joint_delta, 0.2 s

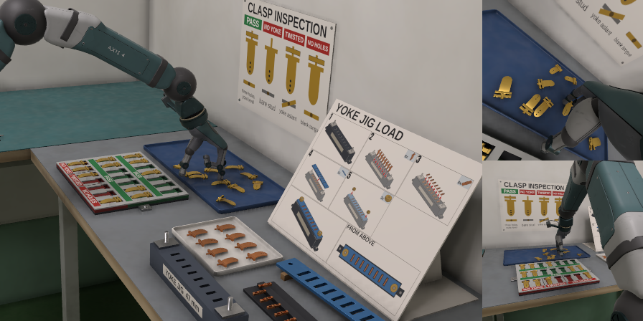R joints 75 38 82 35 0, 238 -607 29, -5 21 -98, 25 -94 -21, 56, tips 15 -2 124, 15 96 126, 6 44 74. Torso joints 475. Base. Camera -1359 -509 672, 93 -11 -35, -10 -99 6

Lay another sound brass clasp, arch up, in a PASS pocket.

R498498496491487498t500502500i500498500m500500500
